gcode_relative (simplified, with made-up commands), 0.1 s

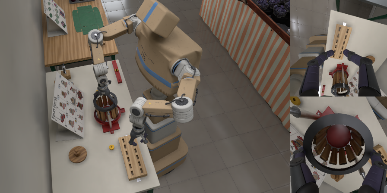R 378 -106 180, 0 0 -100, -51 86 0, 126, tips 0 -88 137, 0 86 138. L 377 353 311, 0 0 -100, 100 1 0, 24, tips 0 20 146, 0 -20 147. Base. Camera 713 952 1537, -34 -54 -77, -86 52 1

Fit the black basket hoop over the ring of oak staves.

T1 G91 G1 X0.3 Y0.1 Z-2.5
T2 G91 G1 X0.0 Y0.0 Z0.0 A0.0 B0.0 C0.0 S23.9
